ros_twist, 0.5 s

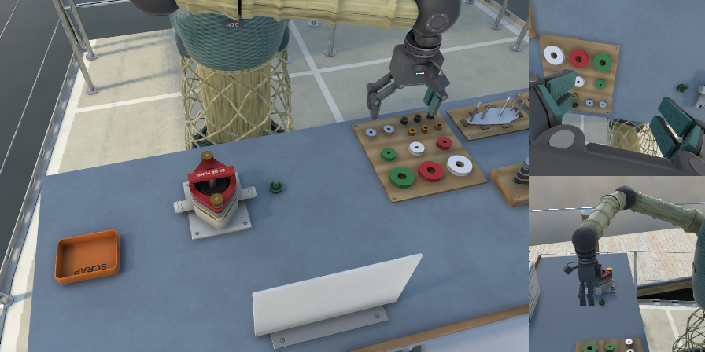R 654 334 241, 0 0 -100, 0 -100 0, 112. Base. Camera 1305 -17 879, -62 6 -78, 10 100 0

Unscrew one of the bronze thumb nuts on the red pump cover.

twist: {linear: {x: -0.002, y: -0.043, z: 0.039}, angular: {x: 0.00, y: 0.00, z: -0.90}}
gripper: {position: 0.106}
cmd_vel: {linear: {x: 0.000, y: 0.000}, angular: {z: 0.000}}
